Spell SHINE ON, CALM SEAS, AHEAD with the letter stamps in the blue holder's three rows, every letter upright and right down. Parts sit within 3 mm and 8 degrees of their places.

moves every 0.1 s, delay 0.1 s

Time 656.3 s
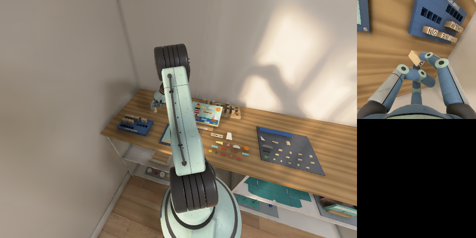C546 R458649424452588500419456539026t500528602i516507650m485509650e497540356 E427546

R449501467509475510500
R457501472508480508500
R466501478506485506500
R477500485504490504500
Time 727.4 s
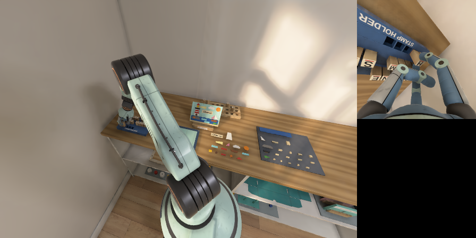C546 R411662405458591504411458516026t500529602i516506650m484508650e469546349 E427546

R500507500
R500507500
R500505500
hold
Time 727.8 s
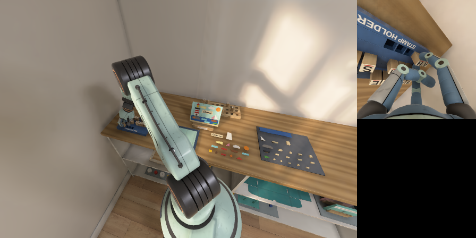C546 R411665405458591504411458516026t500528602i516506650m484508650e469548350 E427546

hold
hold
hold
Ri504503500m496503500
Ri507504500m493504500
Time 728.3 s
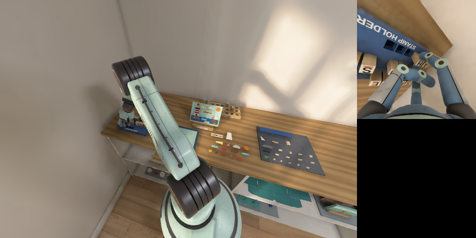C546 R411665405458591504411458516026t500528602i516507650m484508650e469548350 E427546

Ri509505500m491505500
Ri505503500m495503500
Ri500501499m499501499
Ri497500499m502499498
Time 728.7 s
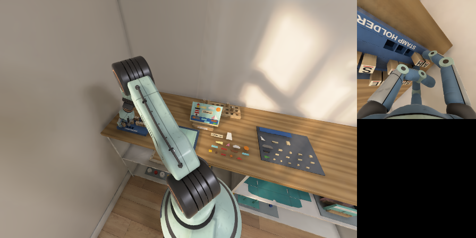C546 R411665405458591504411458516037t500528602i523511650m478512650e469548350 E427546

R500501500i497499499m503498497
Ri499500499m502499499
Ri500501498m499501499
hold
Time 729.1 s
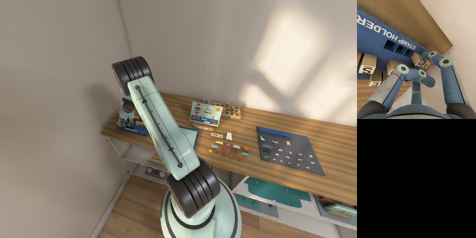C546 R411665405458591504411458516033t500528603i520511649m481511648e469548350 E427546

hold
hold
R500499500
R500498500
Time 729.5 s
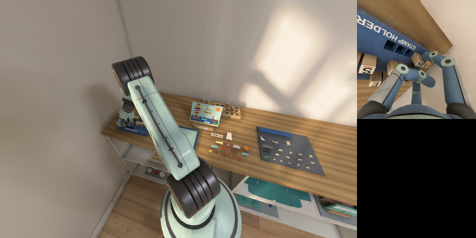C546 R411665405458591504411458516035t500529602i521512647m479512647e469548350 E427546

R500497500
R500496500
R500495500
R501492500m500500499
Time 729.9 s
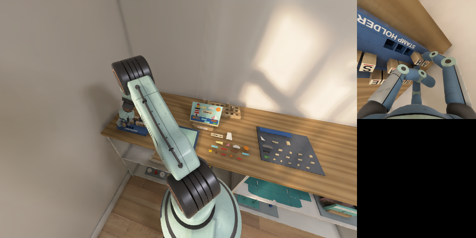C546 R411664405458590504411458516035t500528602i521512647m479512647e469547349 E427546

R504481502500502500500
R509470505500505500500
R524470512498510500500
R539479520496514499500
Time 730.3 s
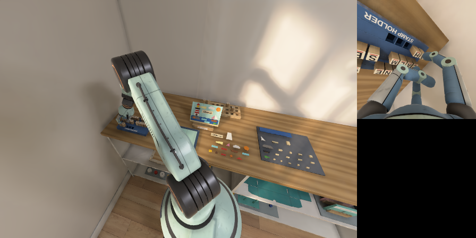C546 R413656406458590505412457520035t500528602i521512647m479512646e472542347 E427546

R550488528495518498500
R555495531494521497500
R557499530494523496500
R558500531494524496500
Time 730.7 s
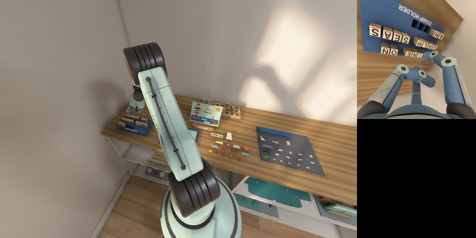C546 R436650419463592510421463549035t500528602i521512647m479512646e484538350 E427546

R557500531494524496500
R557500530494524496500
R557501530495525496500
R557500531495526496500
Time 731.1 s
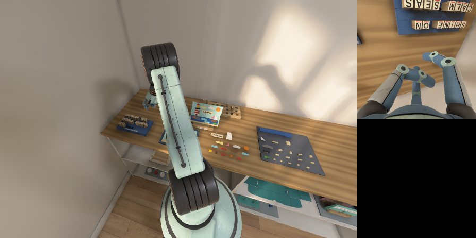C546 R458650431471595513439471574035t500528602i521512647m479512646e492540354 E427546

R556500531496526496500
R557500531497527496500
R557500528498527495500
R559500526499528495500
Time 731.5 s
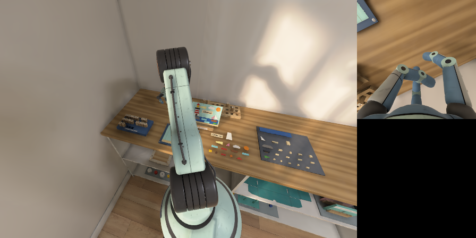C546 R484650444481597515472480594035t500528602i521512647m479512646e501545361 E427546

R560500522499528495500
R561500519499528495500
R562500516499528495500
R563500513500528494500
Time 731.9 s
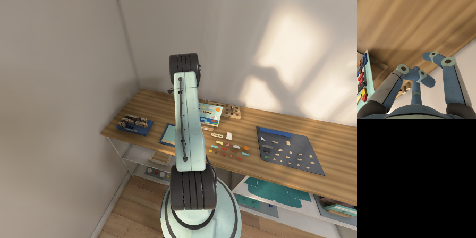C546 R511650454495598518512483598035t500528602i521512647m479512646e511551365 E427546

R564500509501529494500
R564500505501529494500
R564500501501528494500
R563501497502527494500
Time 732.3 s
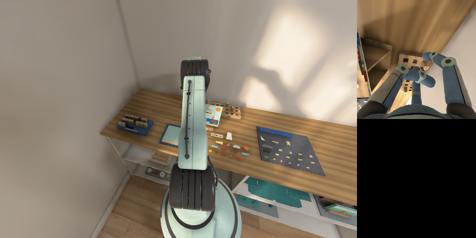C546 R539650458511598516550481584035t500529602i521512647m479512646e521557369 E427546

R564500494502528494500
R564500491502528493500
R562500489503526493500
R562500489504524493500
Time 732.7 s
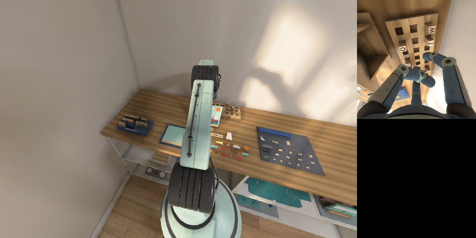C546 R568650456525596511578473556035t500528602i521512647m479512646e531562370 E427546

R562501489504523493500
R558501489505521494500
R550500490505518495500
R540500492504514495500
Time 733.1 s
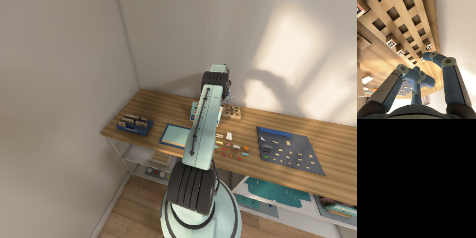C546 R597650450537593505590462521035t500528602i521512647m479512646e544570369 E427546

R527500495503509496500
R516500498502505498500
R507500499
hold
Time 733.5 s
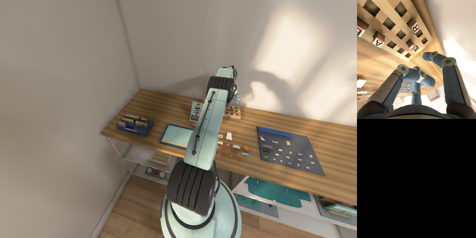C546 R608650448542591504591458508035t500528602i521512647m479512646e548574368 E427546

hold
hold
R499505501
R499511502
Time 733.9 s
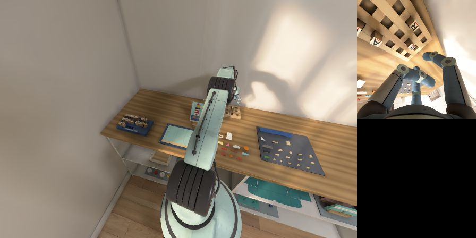C546 R609650448542591504590458508035t500528602i521512647m479512646e548573368 E427546

R500519502
R500526501
R500528500
R500523500
